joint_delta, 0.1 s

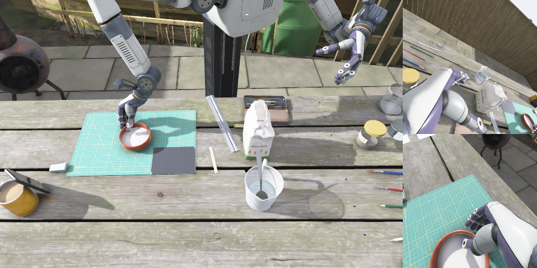R joints 9 114 -72 127 -135 58 49, 179 -611 777, 43 -44 -79, -90 -27 -34, 25, tips 15 27 125, 21 67 125, 4 67 126, -12 70 121, -27 71 109. L joints 29 28 -19 122 71 -70 64, 475 25 1002, -25 -88 -40, -97 22 13, 96, tips 15 12 123, 21 -106 124, 4 -106 125, -13 -107 122, -28 -104 102. Torso joints 625. Camera 931 -675 1577, -56 28 -78, 49 87 -3

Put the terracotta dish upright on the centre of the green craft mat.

R509554510530534489476530t500484500i500515500m500516500r500514500l500515500 L500500501500501500500500
